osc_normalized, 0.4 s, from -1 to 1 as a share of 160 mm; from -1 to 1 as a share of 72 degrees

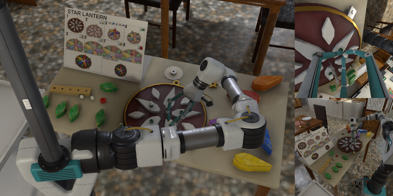R 356 -393 53, -24 55 -80, -31 74 60, 12, tips 0 -10 199, 12 6 199, -12 6 199. Base. Camera -511 -263 1304, 63 -2 -78, -8 -100 -4

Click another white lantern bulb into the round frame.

[0.003, -0.002, -0.058, -0.005, -0.003, 0.000, 1.00, 0.000, 0.000, 0.000, 0.000, 0.000, 0.000, 0.000, 0.000, 0.000, 0.000, 0.000, 0.000]
